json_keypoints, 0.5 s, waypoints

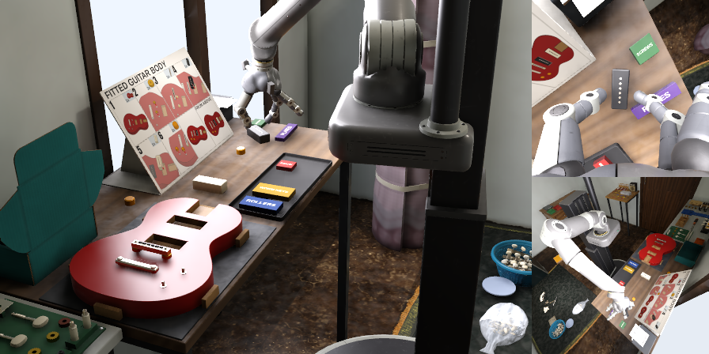R 476 -448 64, 14 -15 -98, -73 -69 0, 46, tips 0 -36 176, 30 125 157, 0 34 178, -30 125 157. Base. Camera -62 1448 855, 24 -86 -45, -97 -25 -3
{"arm": {"points": [459.6, -429.9, 181.2, 500.5, -424.7, 63.7, 452.1, -470.3, 63.7], "thumb": [0.0, -36.1, 175.7], "index": [30.3, 125.0, 156.7], "middle": [0.0, 33.7, 177.9], "ring": [-30.3, 124.7, 156.8]}, "base": [0.0, 0.0, 0.000]}

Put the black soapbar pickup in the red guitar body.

{"arm": {"points": [462.1, -432.6, 152.7, 503.2, -427.5, 35.2, 454.6, -473.3, 35.3], "thumb": [0.0, -36.0, 175.8], "index": [30.3, 125.0, 156.9], "middle": [0.0, 34.4, 177.9], "ring": [-30.3, 124.3, 157.1]}, "base": [0.1, 0.0, 0.000]}
